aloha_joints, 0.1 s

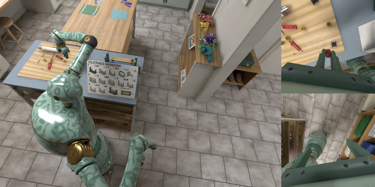R joints 125 76 -92 128 160 -134 104, 341 -331 273, 1 -1 -100, 0 -100 1, 110. L joints 127 31 78 110 -84 -92 -89, 75 626 216, 0 1 -100, 44 -90 -1, 16. Torso joints 328. Base. Camera 219 -489 1219, 27 47 -84, 93 -37 9
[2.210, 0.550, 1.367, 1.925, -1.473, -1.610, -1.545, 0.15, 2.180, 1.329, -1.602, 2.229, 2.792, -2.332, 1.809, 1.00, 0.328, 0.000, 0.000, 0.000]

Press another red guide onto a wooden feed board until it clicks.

[2.219, 0.412, 1.397, 1.869, -1.514, -1.673, -1.278, 0.00, 2.179, 1.330, -1.601, 2.229, 2.792, -2.331, 1.808, 1.00, 0.328, 0.000, 0.000, 0.000]
